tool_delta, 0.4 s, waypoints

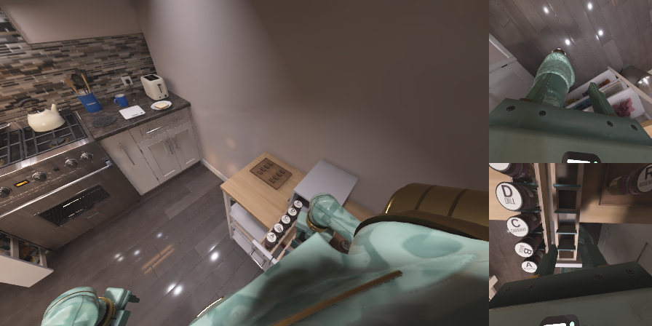R 231 628 235, 0 100 -1, 87 -1 -49, 51. L -336 643 16, 0 100 1, 6 -1 100, 71. Base. Head -31 45. Camera 1660, 0 70 71, 100 0 0

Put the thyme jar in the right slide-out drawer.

R554633501499500497500 L500500500 B500500500 E501500
